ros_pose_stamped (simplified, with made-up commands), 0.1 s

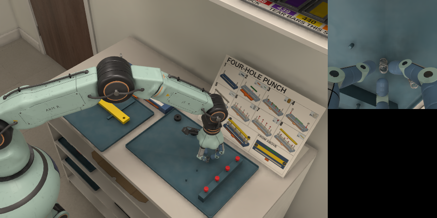R 537 -381 48, 0 0 -100, 100 2 0, 21, tips 0 -19 147, 16 9 146, -16 9 147. Base. Camera -131 -816 1125, 49 48 -73, 70 -71 0
pose: {position: {x: 0.5375, y: -0.3809, z: 0.0481}, orientation: {x: -0.702, y: -0.712, z: 0.002, w: 0.000}}
gripper: {position: 0.0208}
thumb: {thumb_x: 0.0000, thumb_y: -0.0189, thumb_z: 0.1470}
index: {index_x: 0.0156, index_y: 0.0090, index_z: 0.1465}
middle: {middle_x: -0.0158, middle_y: 0.0092, middle_z: 0.1469}
base: {forward: 0.0000, left: 0.0000, turn_left: 0.000}

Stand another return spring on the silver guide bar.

pose: {position: {x: 0.5396, y: -0.3807, z: 0.0330}, orientation: {x: -0.702, y: -0.712, z: 0.002, w: -0.001}}
thumb: {thumb_x: 0.0000, thumb_y: -0.0185, thumb_z: 0.1465}
index: {index_x: 0.0154, index_y: 0.0092, index_z: 0.1464}
middle: {middle_x: -0.0157, middle_y: 0.0091, middle_z: 0.1470}
